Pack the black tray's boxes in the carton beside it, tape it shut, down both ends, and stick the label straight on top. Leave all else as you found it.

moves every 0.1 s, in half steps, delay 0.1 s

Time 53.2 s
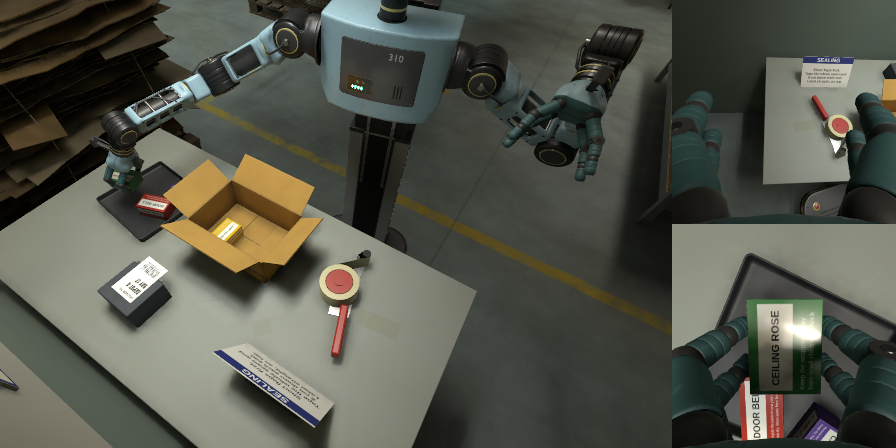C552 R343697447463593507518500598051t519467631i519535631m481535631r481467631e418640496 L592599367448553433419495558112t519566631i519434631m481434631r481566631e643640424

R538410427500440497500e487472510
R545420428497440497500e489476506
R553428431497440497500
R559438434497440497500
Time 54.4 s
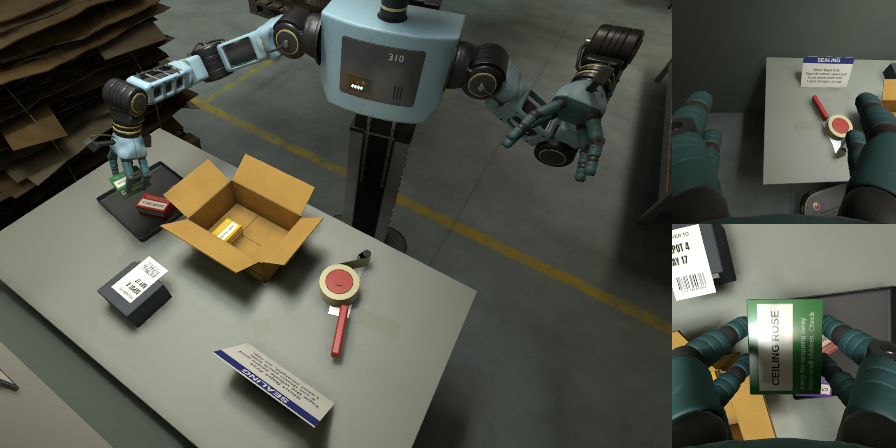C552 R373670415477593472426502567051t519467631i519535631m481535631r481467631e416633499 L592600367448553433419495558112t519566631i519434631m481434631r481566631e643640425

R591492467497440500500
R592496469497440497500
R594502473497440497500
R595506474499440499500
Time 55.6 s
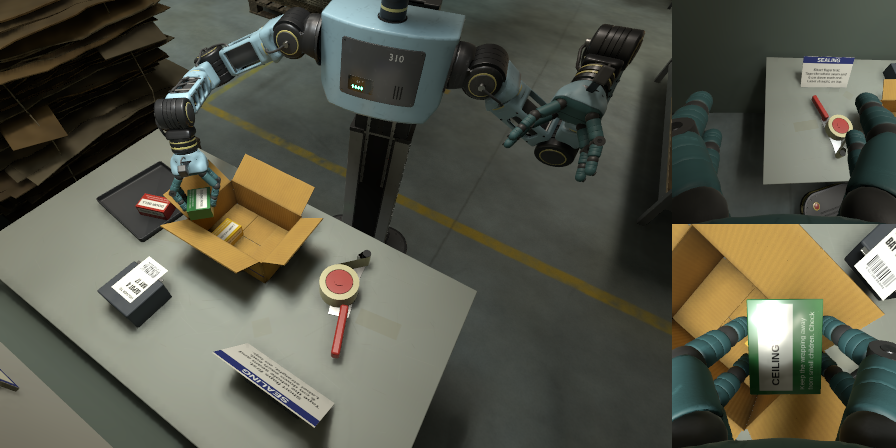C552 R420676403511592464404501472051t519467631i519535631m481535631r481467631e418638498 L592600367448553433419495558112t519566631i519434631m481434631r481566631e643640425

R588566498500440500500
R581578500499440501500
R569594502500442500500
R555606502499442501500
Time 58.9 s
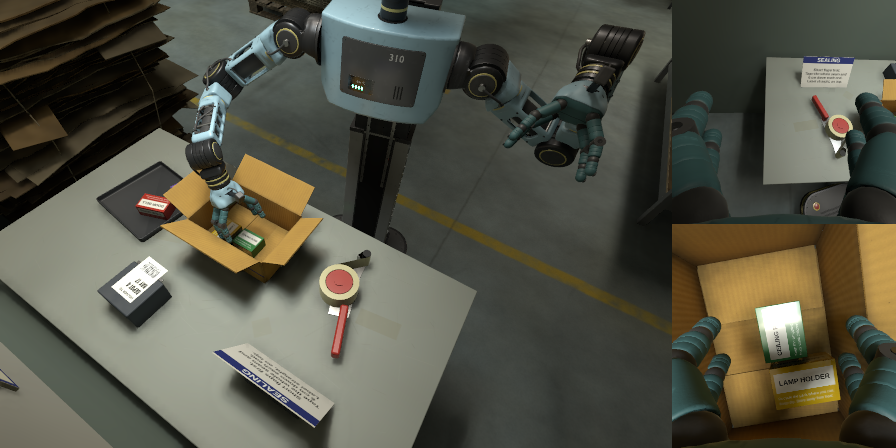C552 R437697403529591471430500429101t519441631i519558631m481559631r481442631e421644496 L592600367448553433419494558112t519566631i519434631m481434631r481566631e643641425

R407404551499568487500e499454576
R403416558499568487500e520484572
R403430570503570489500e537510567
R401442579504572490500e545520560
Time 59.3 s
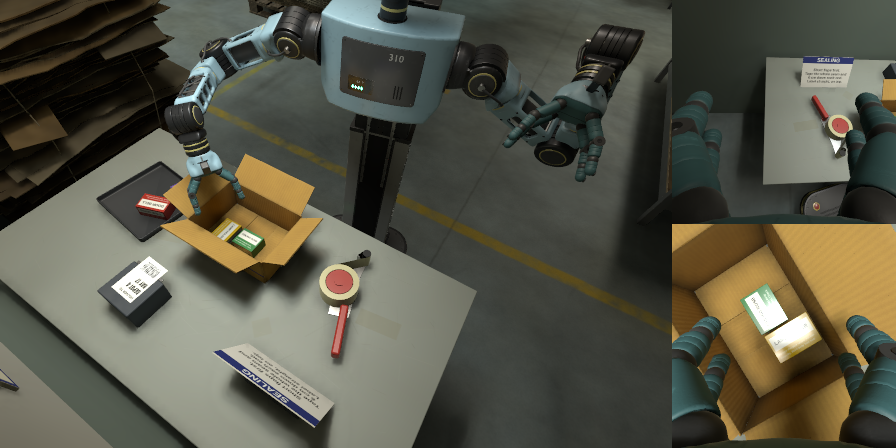C552 R421678412521588458407506464102t519441631i519559631m481559631r481441631e422637511 L592600367448553433419494558112t519566631i519434631m481434631r481566631e643640424

R403454589507572493500
R404466596509572497500
R408478604510572499500
R414492609511572500500
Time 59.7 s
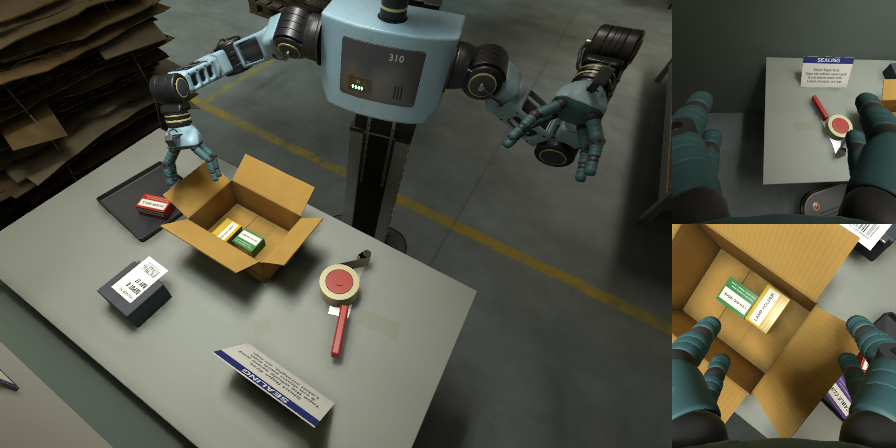C552 R405670426507589455401510504102t519441631i519559631m481559631r481441631e430641520 L592600367448553433419494558112t519566631i519434631m481434631r481566631e643640424

R421512614511572503500
R429534614513572504500
R441564603511568506500e562516540
R454588584511564506500
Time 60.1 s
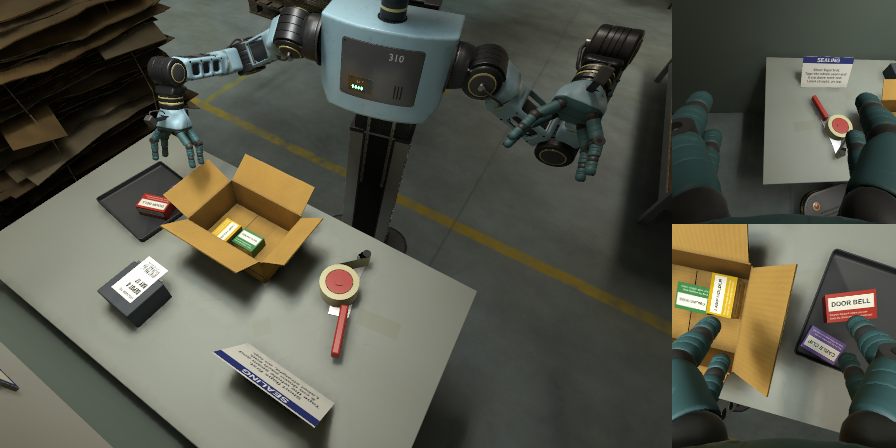C552 R392673443490591461410508543102t519441631i519559631m481559631r481441631e440645526 L592600367448553433419494558112t519566631i519434631m481434631r481566631e643640424

R467612555511560509500
R477624531511556509500
R486614511507542507500
R492592500504528507500
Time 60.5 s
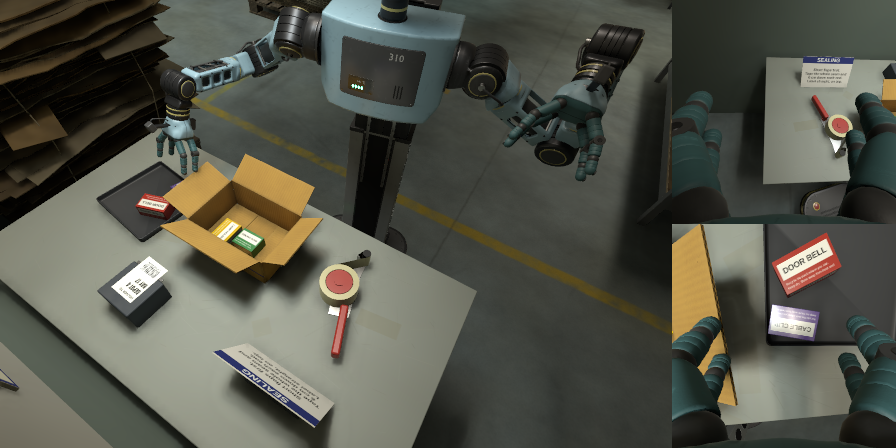C552 R386690452475593472429502570102t519441631i519559631m481559631r481441631e446649527 L592599367448553433419495558112t519566631i519434631m481434631r481566631e643640424

R494558497501516504500
hold
hold
hold
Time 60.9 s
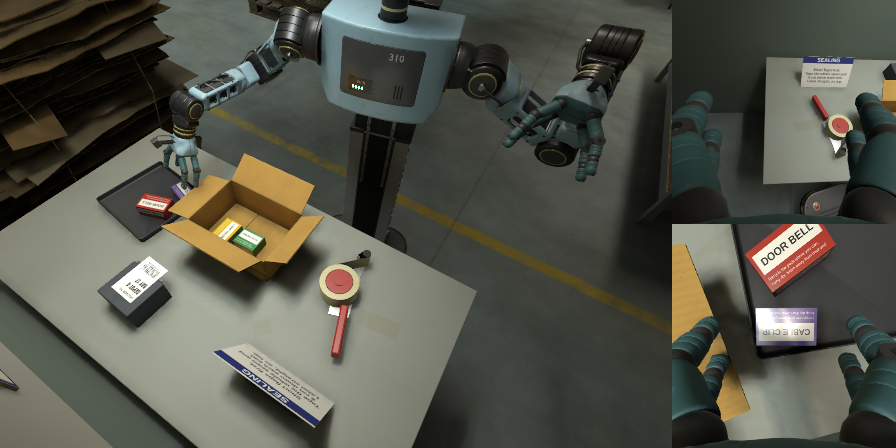C552 R385699452471592475436501577102t519441631i519559631m481559631r481440631e448651526 L592600367448553433419494558112t519566631i519434631m481434631r481566631e643640424

R500502503501500501500
Rr500502501
R499514501
R496534499503500500500r500503501
R492558497e494506489
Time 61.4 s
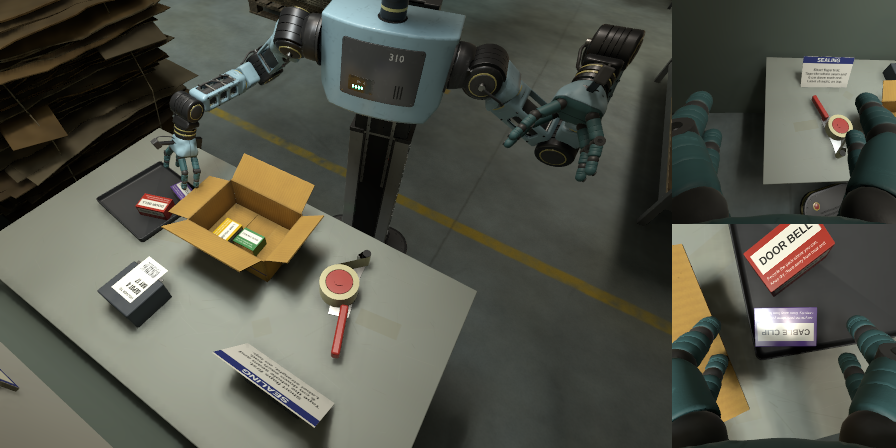C552 R385700452471592476436500577102t519441631i519559631m481559631r481439631e448651526 L592600367448553433419494558112t519566631i519434631m481434631r481566631e643640425

R489580494r500504501e495510483
R489586494
R492580494
R496558496
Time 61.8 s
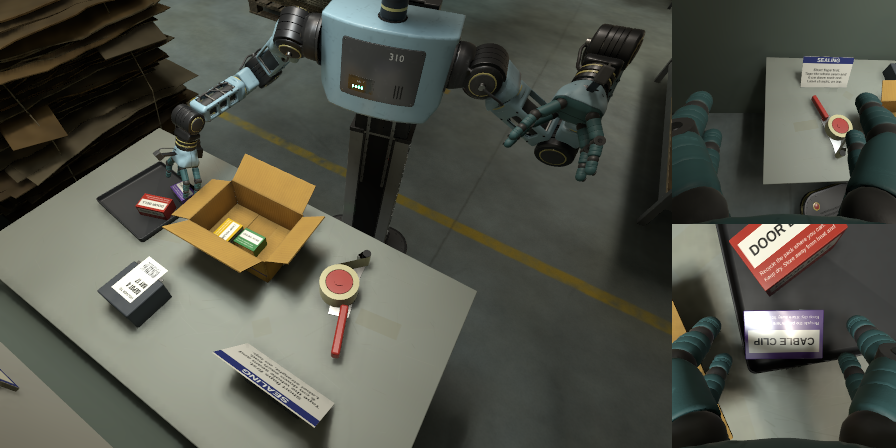C552 R383713451471593477436500577102t519441631i519559631m481559631r481443632e447653522 L592599367448553433419495558112t519566631i519434631m481434631r481566631e643640425

R499532499r500498499
hold
hold
Rr500499500
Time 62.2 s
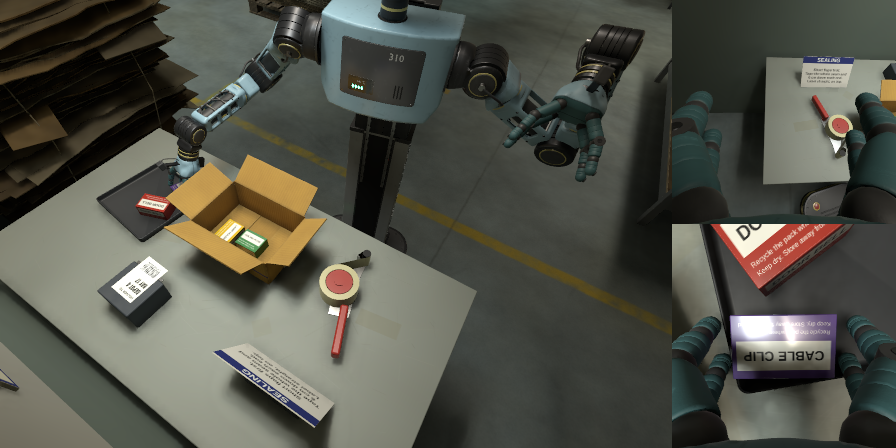C552 R383719451471593477436499577102t519441631i519559631m481559631r481442631e447654521 L592600367448553433419494558112t519566631i519434631m481434631r481566631e643640425

hold
Rt500506500i500494500m500495500r500506500
Rt500512500i500488500m500488500r500512500
Rt500512500i500488500r500512500
Rt500511500i500488500m500489500r500498500
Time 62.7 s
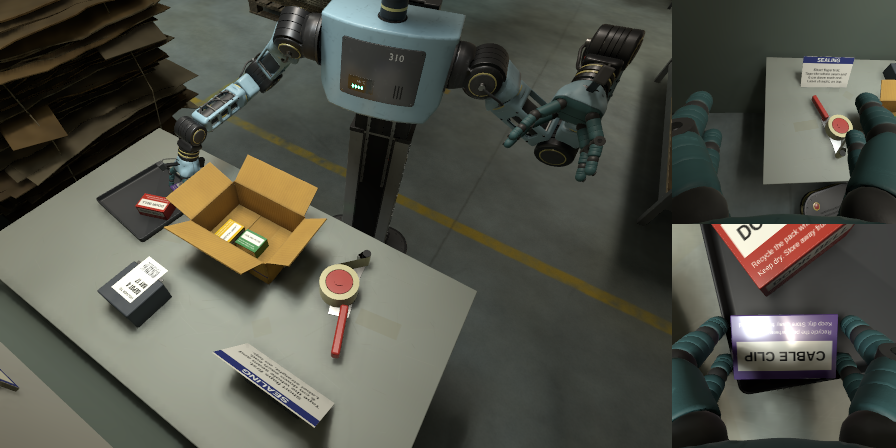C552 R383719451471593477436499577083t519451631i519550631m481550631r481449631e447655521 L592600367448553433419494558112t519566631i519434631m481434631r481566631e643640425

Rt500505500i500501500m500502500
Rt500501500i500499500m500499500r500503500
Rt500506500i500490500m500491500r500514500
Rt500510500i500480500m500481500r500523500
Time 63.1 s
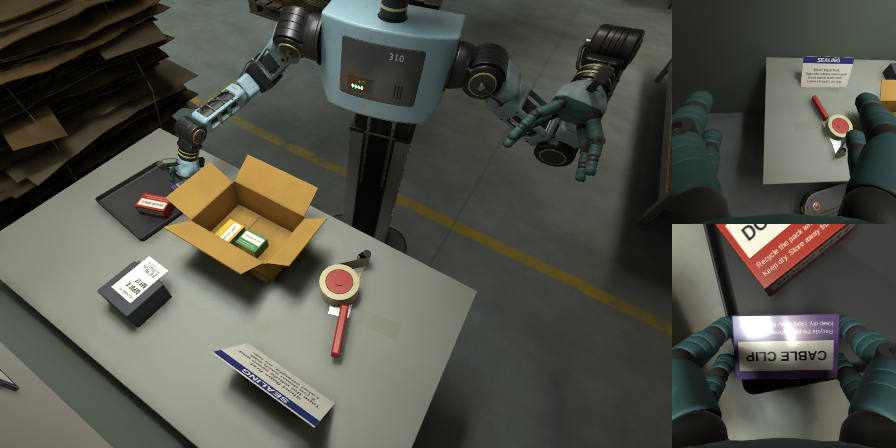C552 R382719451471593477436499577077t519454631i519547631m481548631r481450631e447654521 L592600367448553433419495558112t519566631i519434631m481434631r481566631e643640425

Rt500514500i500476499m500478499r500523500
Ri500478499
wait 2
R501478501500498500500
R501452501499496499500
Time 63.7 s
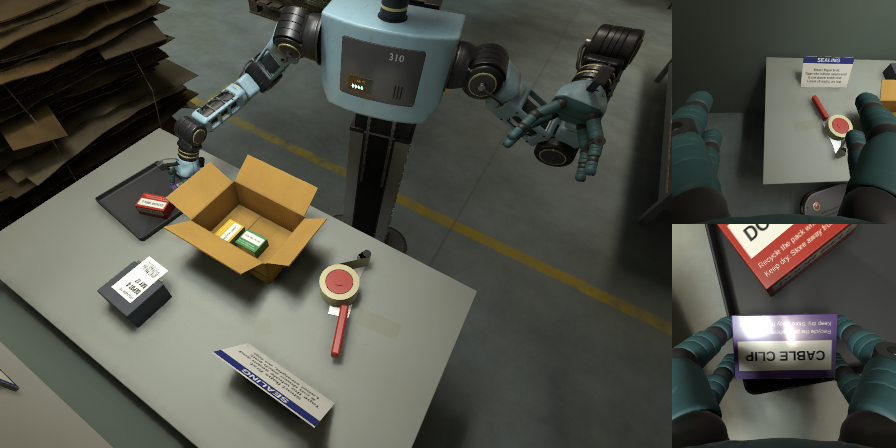C552 R383718451471593477436499577073t519456631i519545631m481546631r481452631e447654521 L592600367448553433419495558112t519566631i519434631m481434631r481566631e643640425

R499412501497486494500
R500380503494474489500
R503356500490462484500
R510344496487452484500e462452521
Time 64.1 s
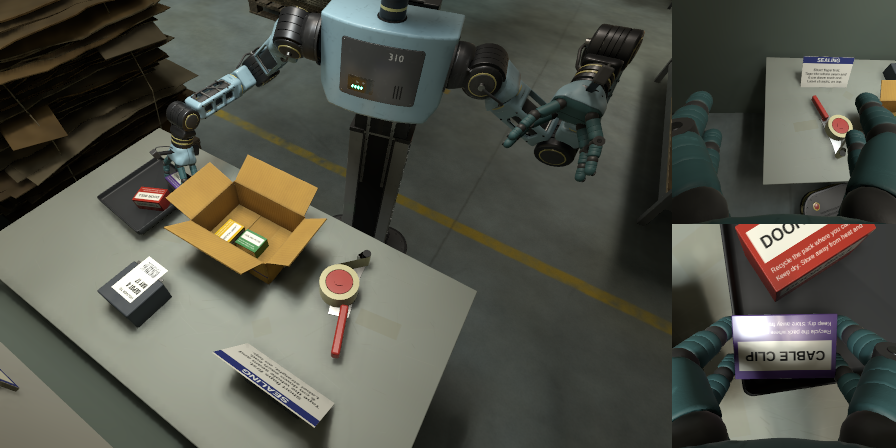C552 R382702451478593471427504569073t519456631i519545631m481546631r481453632e444649525 L592600367448553433419495558112t519566631i519434631m481434631r481566631e643640425

R526348486485446484500e466458514
R544362477483444486500
R570388460483444486500
R593418449483444488500
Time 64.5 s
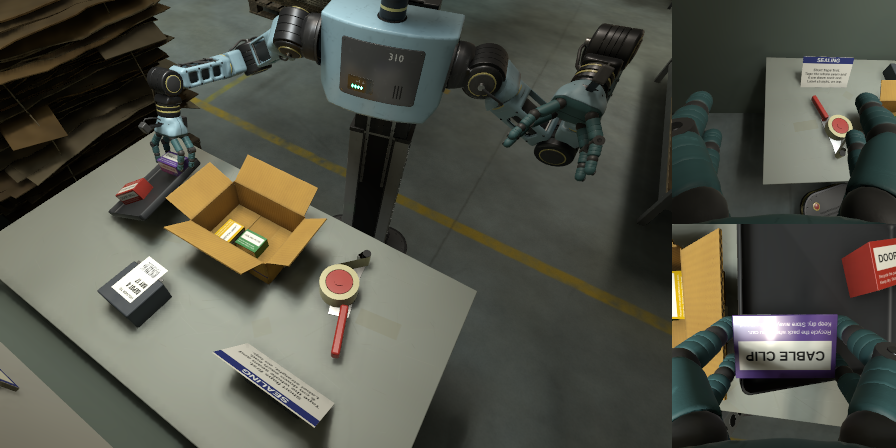C552 R389679447497591459411516543073t519456631i519545631m481545631r481455632e439644527 L592599367448553433419495558112t519566631i519434631m481434631r481566631e643640425

R607452438483442491500t500513499r500515499
R614484431483442494500
R615506426483440497500e490506487
R614520425483440500500
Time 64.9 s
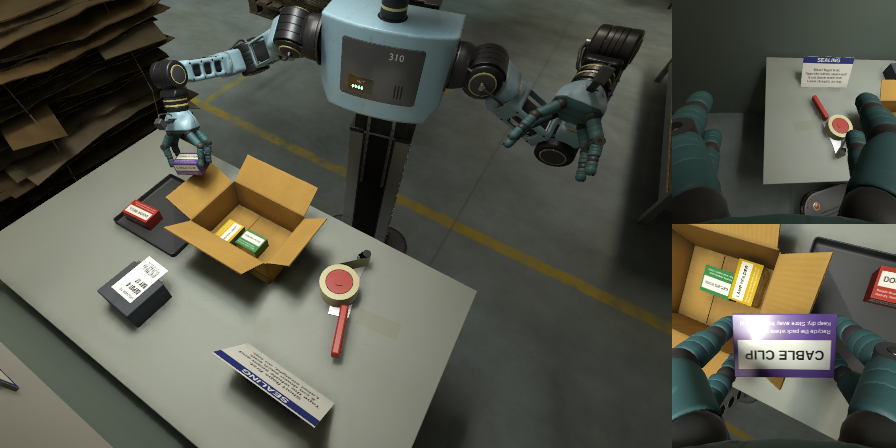C552 R407674436514587453403521511073t519456631i519545631m481545631r481455632e438645525 L592600367448553433419495558112t519566631i519434631m481434631r481566631e643640425

R610530424484440504500
R608536422487440507500
R606542422490440510500
R604546421491440511500
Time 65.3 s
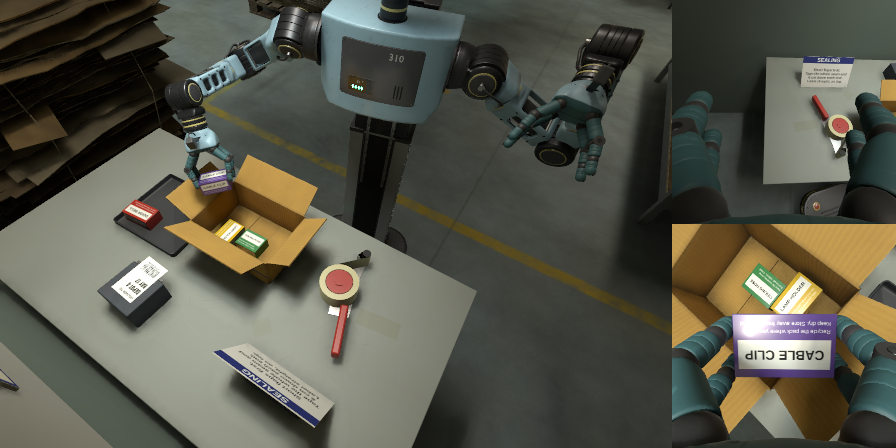C552 R425679423527585454404517476073t519456631i519545631m481545631r481455632e433645520 L592600367448553433419495558112t519566631i519434631m481434631r481566631e643640424

R601550421494442514500
R599554421496442516500
R597558419498442518500
R594564416500442520500e486538382
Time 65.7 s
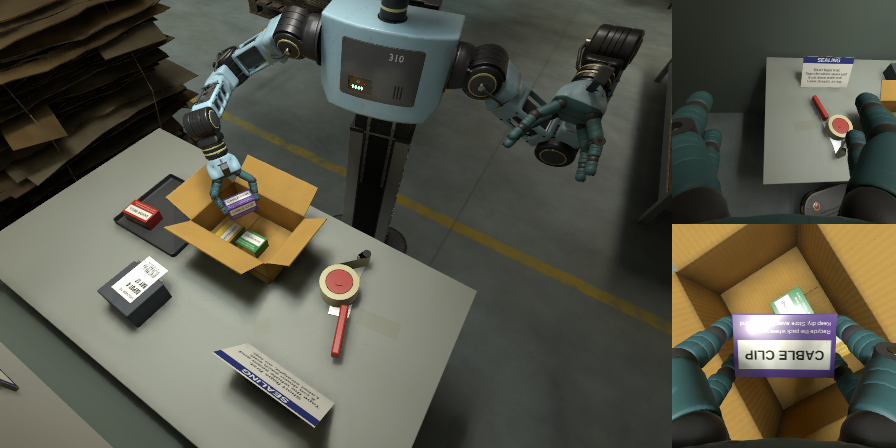C552 R441688409533587463416509446073t519456631i519545631m481545631r481455632e425644506 L592600367448553433419495558112t519566631i519434631m481434631r481566631e643640424

R594570413501444521500e513558370
R593576412503444520500
R582578420503450517500
R564578437503458514500
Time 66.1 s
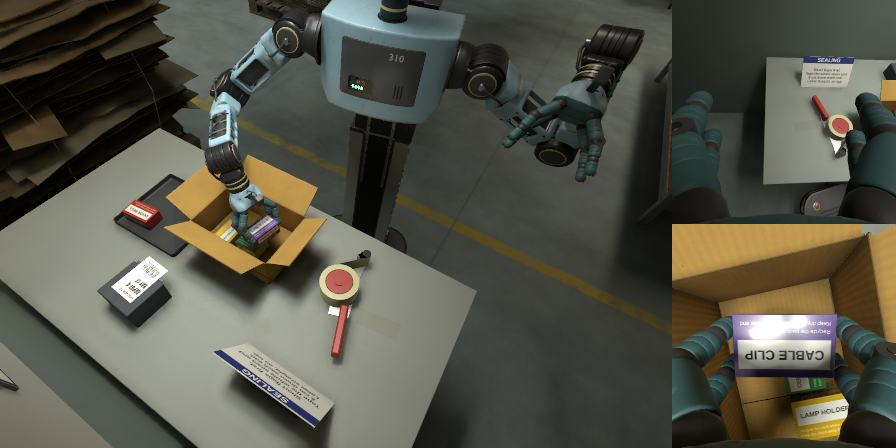C552 R456701396533591475436502423073t519456631i519545631m481545631r481455632e428654485 L592600367448553433419495558112t519566631i519434631m481434631r481566631e643640425

R539574462503472511500
R520570483
R507562496
R501552499
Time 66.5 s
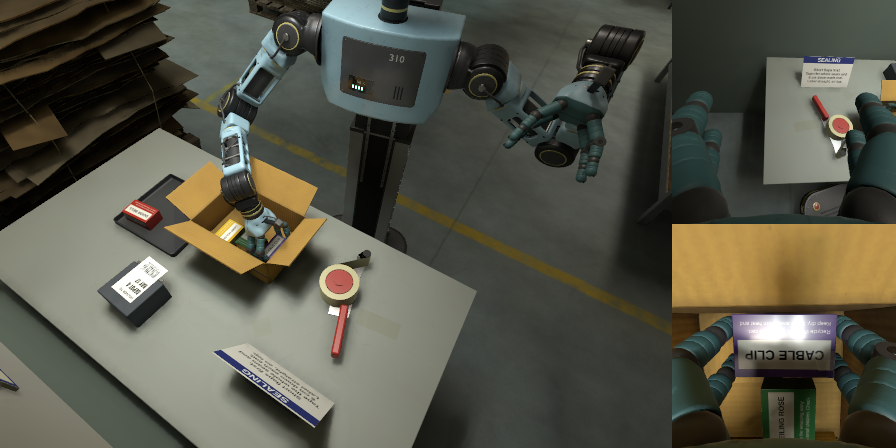C552 R461712391532593481446501416073t519456631i519545631m481545631r481455632e432657477 L592600366448553433419494558112t519566631i519434631m481434631r481566631e643640425

R501534501
hold
hold
hold
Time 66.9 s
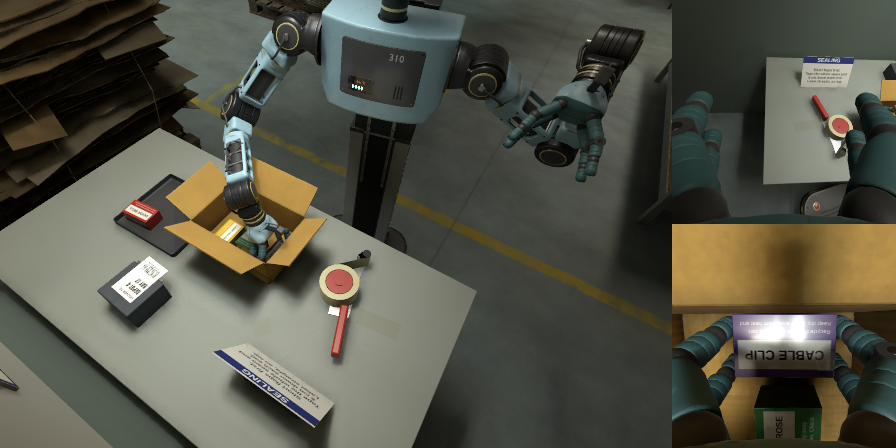C552 R461717390532593481446501416073t519456631i519545631m481545631r481455632e434659477 L592600367448553433419494558112t519566631i519434631m481434631r481566631e643641425

hold
Rt500507500i500489500m500490500r500507500
Rt500499500i500499500m500499500r500499500
Rt500498500i500502500m500502500r500498500
Rt500496500i500504500m500504500r500496500
Rt500492500i500507500m500507500r500493500
Ri500507500m500507500r500493500
Rt500496500i500504500m500504500r500496500
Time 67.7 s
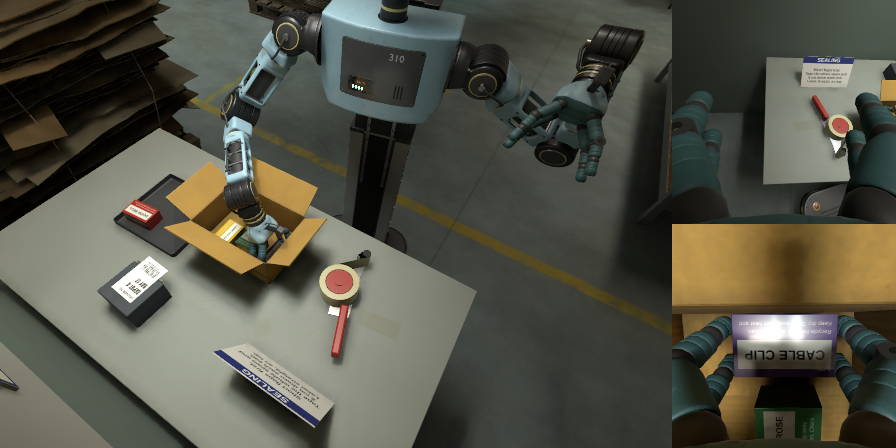C552 R461717390531593480446500416086t519449631i519551631m481551631r481449632e434659477 L592600367448553433419494558112t519566631i519434631m481434631r481566631e643641425

Ri500501500
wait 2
R499478501t500488500i500512500m500512500r500487500
R499452501i500513500m500513500
R497418503r500490499
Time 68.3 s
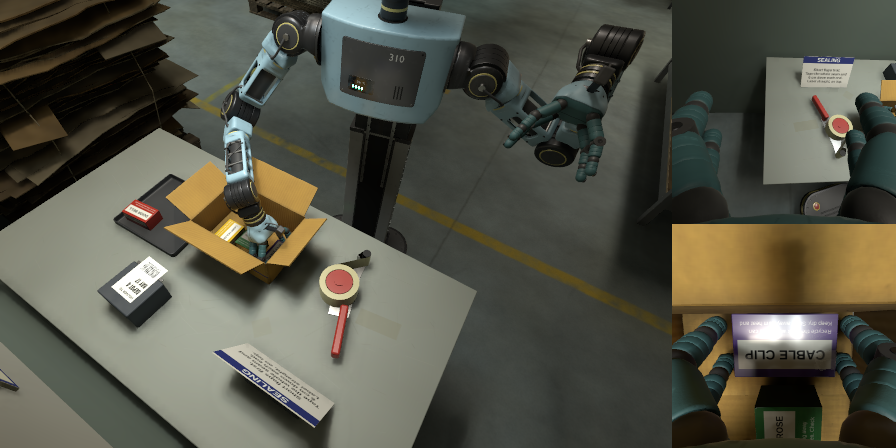C552 R461717390531593480446500416096t519443631i519556632m481556632r481444632e434659477 L592600367448553433419494558112t519566631i519434631m481434631r481566631e643641425

R494392506499500499500t500497500m500504499
R479380512497504497500
R457378525492512494500i500501499
R426392544483524488500
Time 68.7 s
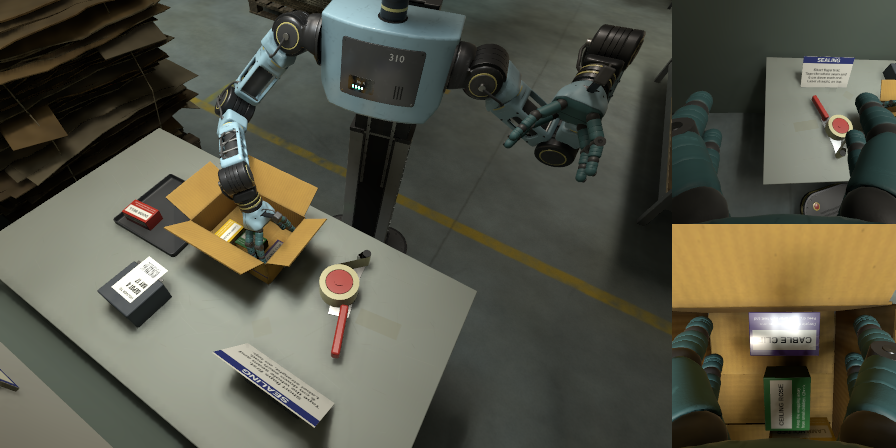C552 R459699391532592479445500416112t519434631i519565632m481565631r481434631e428654479 L592600367448553433419494558112t519566631i519434631m481434631r481566631e643641425

R400404561475536483500m500501500
R382422573471546478500e473436652
R372436578469552477500e507452656
R366450580472558477500e544482642
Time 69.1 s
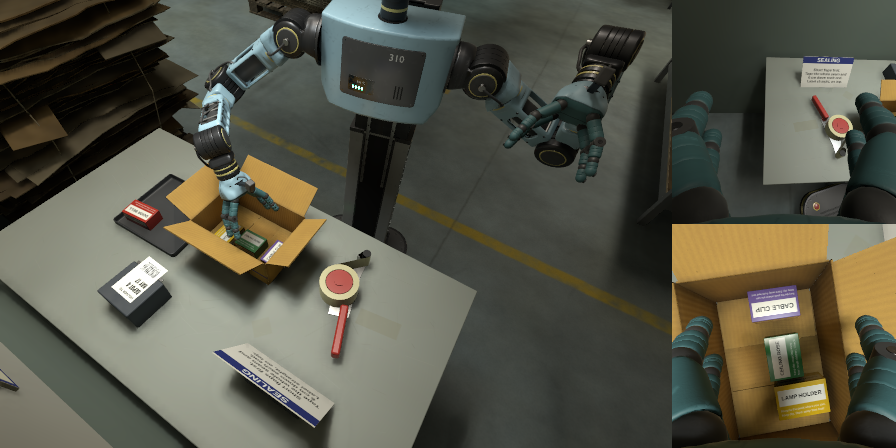C552 R443684400534585460429495430112t519434631i519566631m481566631r481434631e423645502 L592600367448553433419494558112t519566631i519434631m481434631r481566631e643641425

R360460583478562477500
R359470587483564480500
R356476590489566483500
R356484590497566486500
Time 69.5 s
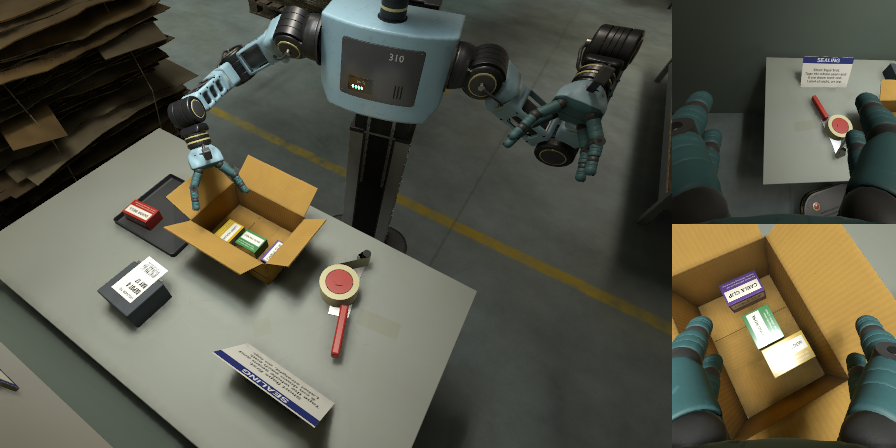C552 R421677413527574438409499459112t519434631i519566631m481566631r481434631e434646519 L592600367448553433419494558112t519566631i519434631m481434631r481566631e643640425

R356490590504566490500
R357498589510564496500
R359504587513562502500
R362516585513558504500e501488513
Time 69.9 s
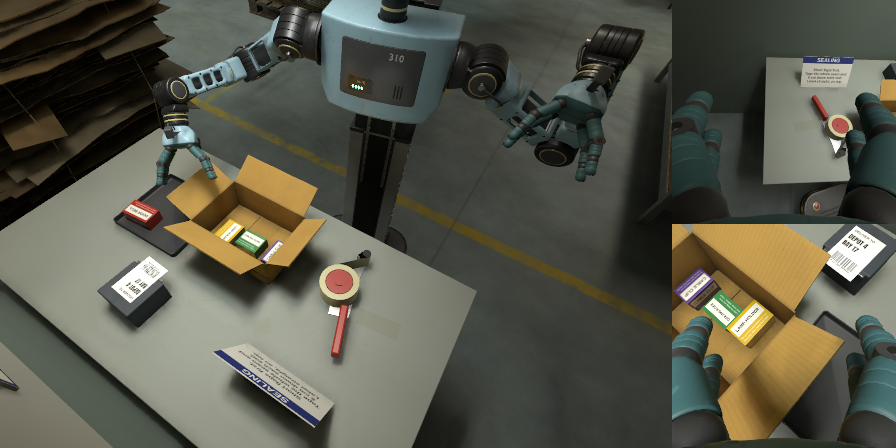C552 R397675427508574433400504493112t519434631i519566631m481566631r481434631e439647524 L592600367448553433419494558112t519566631i519434631m481434631r481566631e643640425

R363528580513552507500
R373550571511540506500
R388570557508526506500
R416590534
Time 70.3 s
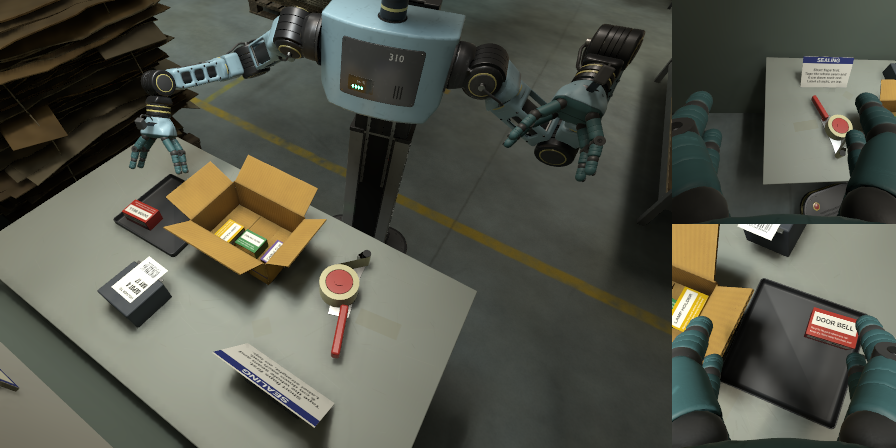C552 R377679438490578438402502518112t519434631i519566631m481566631r481434631e438646524 L592600367448553433419494558112t519566631i519434631m481434631r481566631e643641425

R442602515503508503500
R467598501
R484582496
R494552494
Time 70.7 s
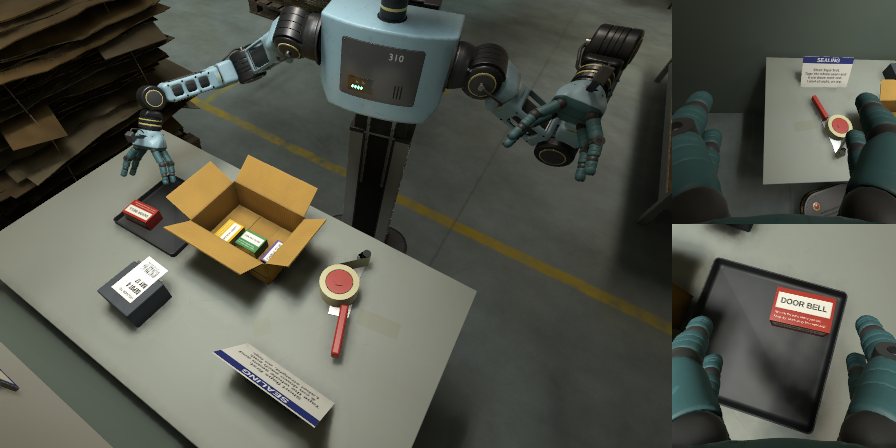C552 R365696442486579440403501524112t519434631i519566631m481566631r481434631e436649518 L592599367448553433419495558112t519566631i519434631m481434631r481566631e643640425

R499526499
hold
hold
hold
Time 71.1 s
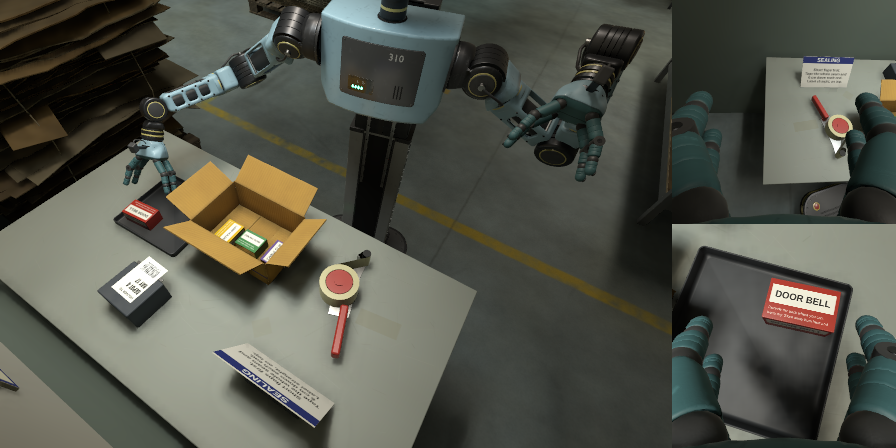C552 R365701441485579441403500525112t519434631i519566631m481566631r481434631e436650517 L592600367448553433419495558112t519566631i519434631m481434631r481566631e643640425

R494508491500506500500t500502500i500498500m500498500r500501500
R485518479500514500500t500504501i500492502m500493502r500507502
R472532463501526501500t500502500i500498500m500498500r500502500
R462544450500534503500t500504501i500492502m500493502r500508502
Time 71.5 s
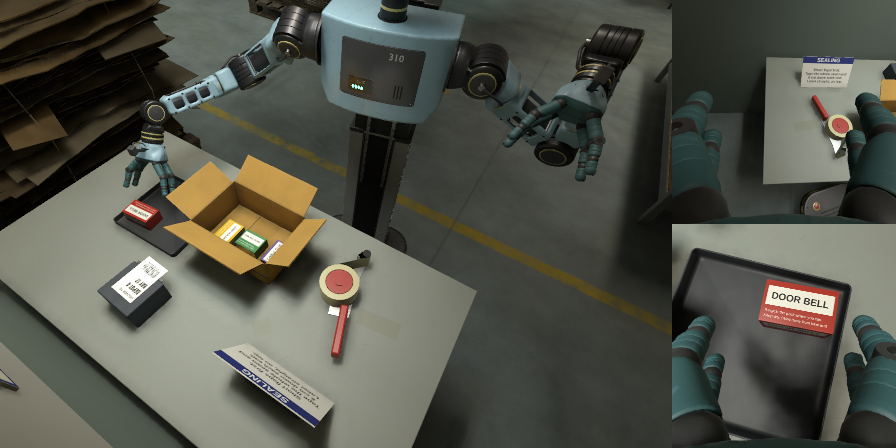C552 R363703439481579442405500531109t519437632i519562632m481562632r481438632e435650514 L592599367448553433419495558112t519566631i519434631m481434631r481566631e643640425

R464560451500532503500t500499499i500502499m500501499r500498499
R469572457499524501500t500499499r500498499
R481572471
R488562481
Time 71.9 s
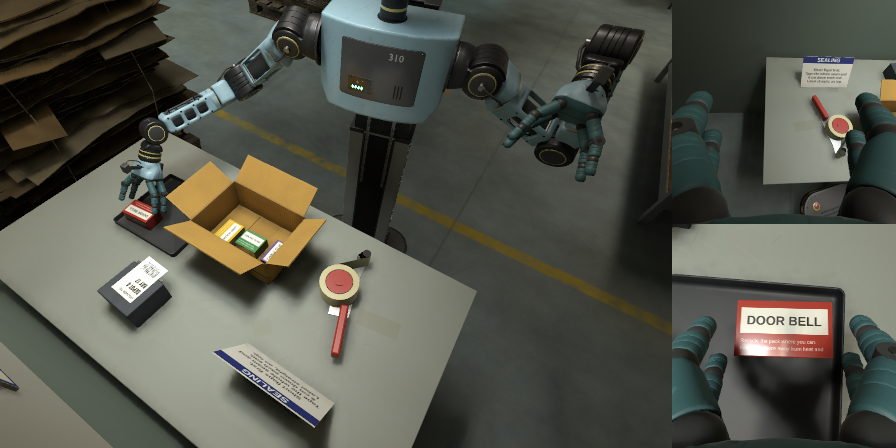C552 R357714431472579445411500545110t519437631i519563631m481563631r481437631e433654505 L592600367448553433419495558112t519566631i519434631m481434631r481566631e643640425

R496540493i500501500
R501524499
R500522500500502497500
hold
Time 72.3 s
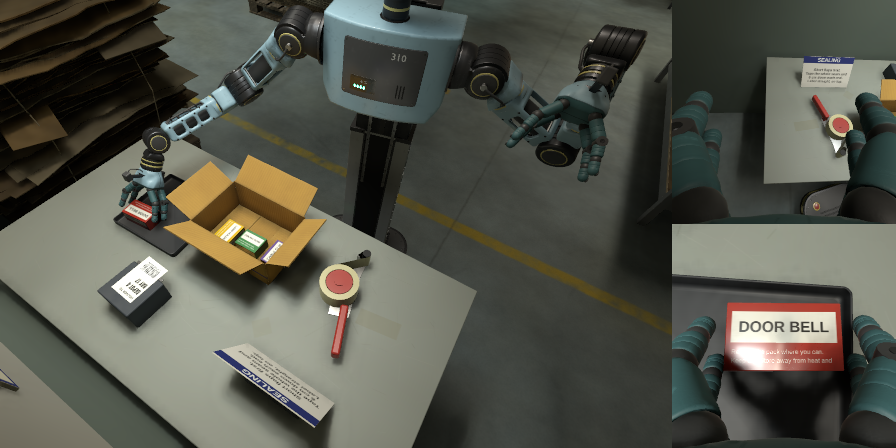C552 R357717430469578446411497546111t519437631i519564631m481567630r481437631e433655502 L593600367448552433419494558112t519566631i519434631m481434631r481566631e643641425

Rm500496502
Rm500495502
hold
Rt500513500i500488500m500484501r500512500
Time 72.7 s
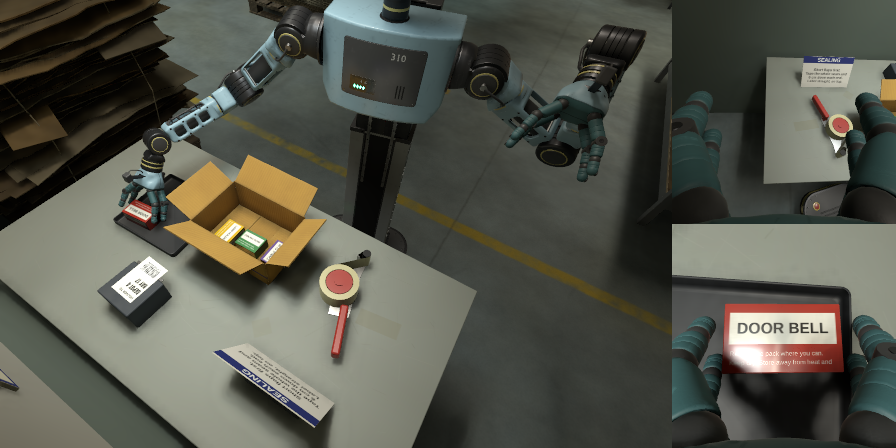C552 R356717430468579447412496547111t519437631i519564631m481566630r481437631e433655502 L593600367448552433419494558112t519566631i519434631m481434631r481566631e643640425

hold
Rt500511500i500489500r500511500
Rt500499501i500499501m500491504r500501501
Rt500503502i500489503m500483506r500508503
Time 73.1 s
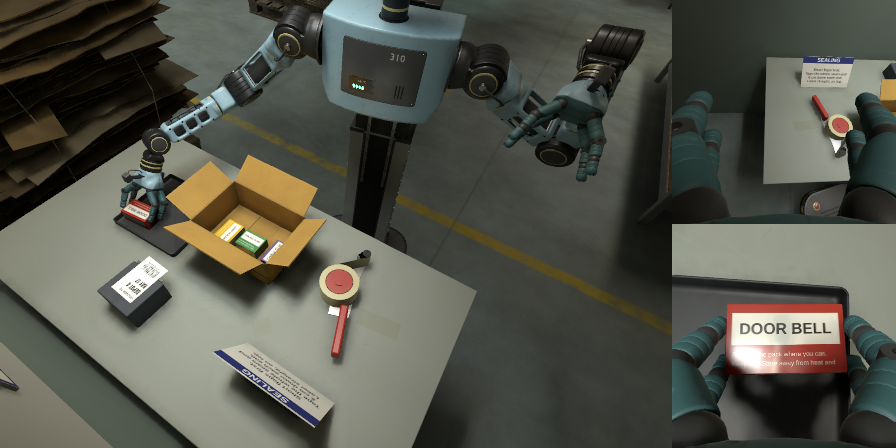C552 R356717430468579447412496546092t519447631i519556631m481562628r481447631e433655502 L593600367448552433419494558112t519566631i519434631m481434631r481566631e643641425

Rt500509502i500480504m500474506r500516503
Rt500511501m500473505r500518502
Ri500480502
Ri500480502
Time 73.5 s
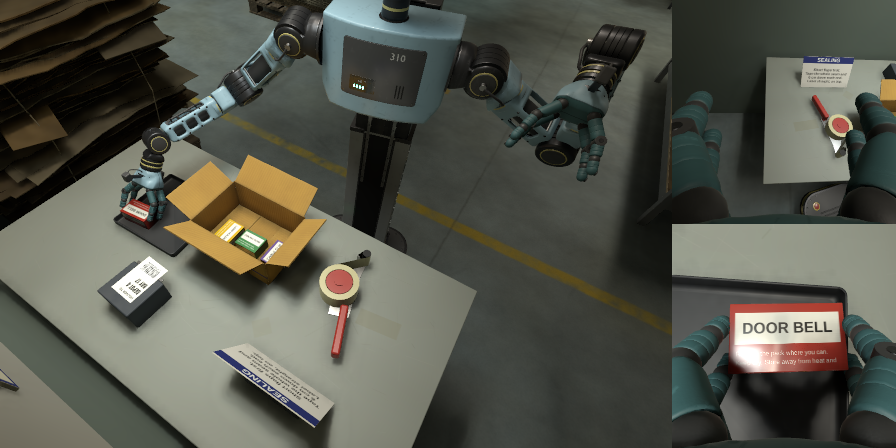C552 R355717430468579447412495546089t519451632i519556632m481559631r481451633e433655502 L593600367448552433419494558112t519566631i519434631m481434631r481566631e643641425

hold
hold
R504496499
R504470499496498490500e490486515
R500430500497490491500m500479503r500515501
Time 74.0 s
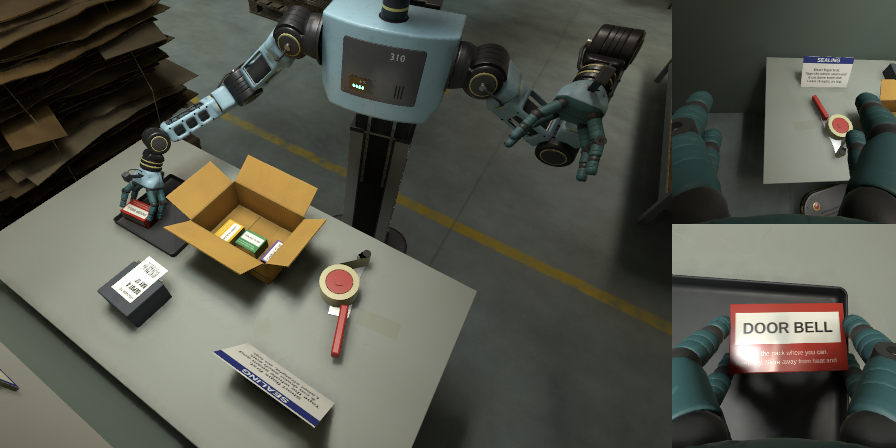C552 R356716430470579447411497546089t519450632i519555633m481556632r481450633e433655503 L592600367448553433419494558112t519566631i519434631m481434631r481566631e643641425

R499390501497480494500i500482502m500482502
R507358504500468497500t500509501m500484502r500518501
R524342505501456499500i500484501
R551344501501448499500
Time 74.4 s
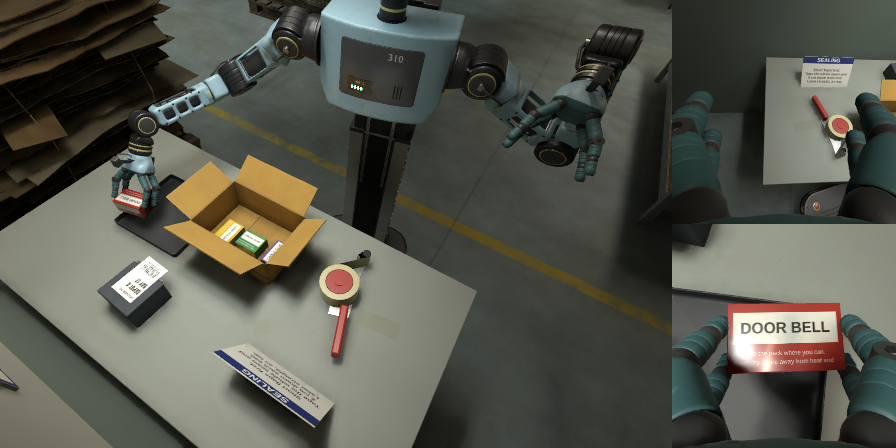C552 R357696430479580443406499533088t519449632i519554633m481554632r481449633e428647509 L592599367448553433419495558112t519566631i519434631m481434631r481566631e643640424

R579358498501442499500
R608384493503440497500
R630410490503438497500
R646440483501436496500
